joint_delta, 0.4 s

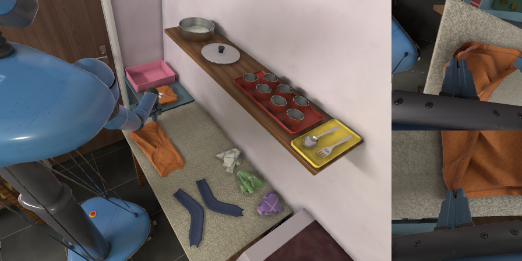R joints -4 30 55 0 -84 -49, 604 -175 43, 0 0 -100, -80 60 0, 3. L joints -35 7 95 0 -86 -91, 454 -52 89, 22 -16 -96, 77 -58 27, 3. Torso joints 765. Base. Camera -389 -605 1147, 66 9 -75, 22 -97 7

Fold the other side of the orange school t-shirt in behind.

R504503506500490496499 L499500501500499501502 B500500500
